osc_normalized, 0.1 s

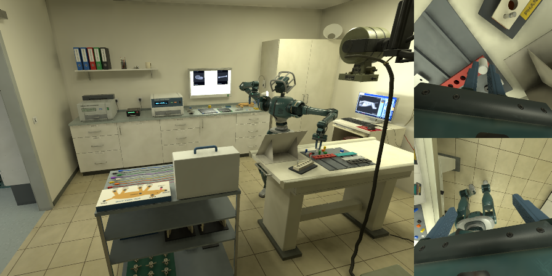R 319 -149 429, 0 0 -100, 0 -100 0, 110. L 308 585 142, -1 0 -100, 26 -96 0, 18. Base. Camera 2153 1372 876, -58 -74 -34, -79 62 -1

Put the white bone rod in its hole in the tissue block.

[0.000, 0.000, 0.000, 0.000, 0.000, 0.000, -1.00, 0.147, -0.007, 0.044, 0.009, 0.012, -0.094, 0.81, 0.000, 0.000, 0.000]
